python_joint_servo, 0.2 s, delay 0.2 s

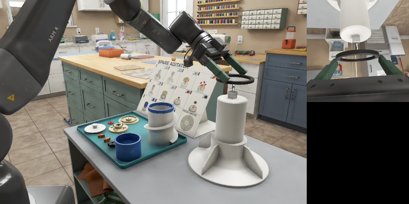R joints 41 48 70 -55 76 -66, 373 -556 297, -55 -58 -60, 72 -69 0, 105. Torso joints 453. Base. Camera -296 -319 437, 95 0 -31, -1 -100 -2
arm.servo_j([0.714, 0.839, 1.217, -0.967, 1.318, -1.148])
arm.gripper.move(0.105)
torso.move(0.453)
base.move(0.000, 0.000, 0.000)

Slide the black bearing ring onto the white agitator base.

arm.servo_j([0.714, 0.892, 1.264, -0.990, 1.264, -1.062])
arm.gripper.move(0.101)
